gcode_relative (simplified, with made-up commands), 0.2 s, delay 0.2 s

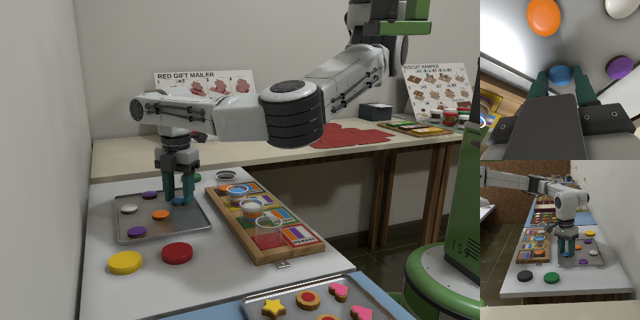R 791 -48 22, 0 0 -100, 81 -59 0, 43. Base. Camera 811 800 372, -19 -94 -30, -98 20 -1

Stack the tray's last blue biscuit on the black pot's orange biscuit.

G91 G1 X0.2 Y0.1 Z4.6 A0.0 B0.0 C0.0 S35.3
